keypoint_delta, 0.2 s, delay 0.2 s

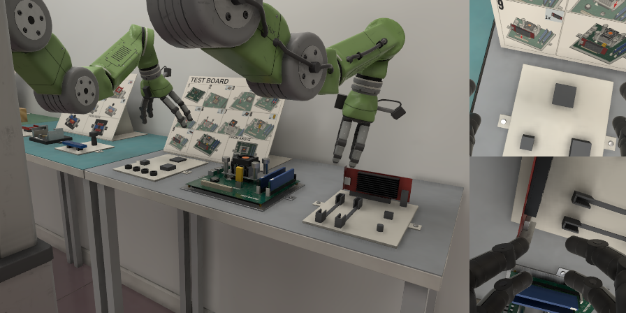R 255 202 795, -16 98 12, -28 7 -96, 32, tips 18 -24 147, 18 24 146, -18 23 146, -18 -23 146. L -214 172 1125, 18 90 39, 91 0 -42, 126, tips 19 74 146, 18 -74 146, -18 -74 146, -18 74 146. Base. Camera 1192, 0 25 97, 100 -1 0

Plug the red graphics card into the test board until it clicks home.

R571516487508501503473494509i500500500m500499500r500501500 L501500500500500500500500500t500500500i500500500m500500500r500500500 B500500500
